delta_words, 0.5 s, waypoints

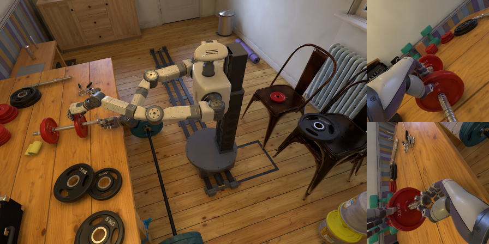R -572 955 886, -97 1 -23, -17 64 75, 39, tips 15 27 123, 22 77 125, 2 84 125, -12 76 122, -28 78 109. L -683 881 875, -41 91 1, 91 41 5, 19, tips 15 -33 123, 19 -68 126, 4 -66 126, -14 -65 122, -28 -61 109. Base. Camera 1806, -4 74 67, 100 6 0

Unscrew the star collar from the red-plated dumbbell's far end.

R right 2 down 1 away 2 tipaway 10 cw 1 tipleft 3 close 15t502531487i498485497m503480495r500500500l500500500 L left 1 tipleft 1 close 15t500477491i501518495m501510496r501505498l500500500
